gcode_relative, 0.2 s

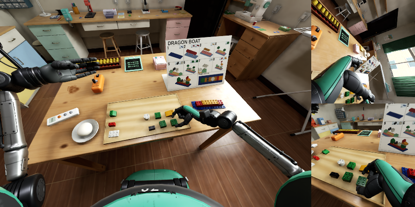R 392 -114 39, -12 62 -77, 98 19 0, 24, tips 15 19 124, 16 74 125, 6 43 74, -10 40 66, -22 39 60. L 497 240 300, 0 -99 13, -93 5 37, 96, tips 15 12 123, 21 -106 124, 4 -106 125, -13 -107 122, -28 -104 102. Base. Head -2 44. Camera 141 -2 512, 61 -2 -79, -3 -100 0

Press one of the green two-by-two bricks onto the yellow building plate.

T1 G91 G1 X-0.3 Y2.0 Z-9.5 A0.1 B-0.5 C0.1 S18.7
T1 M100 (thumb) -0.5 4.3 0.0
T1 M100 (index) -0.1 -3.3 -0.3
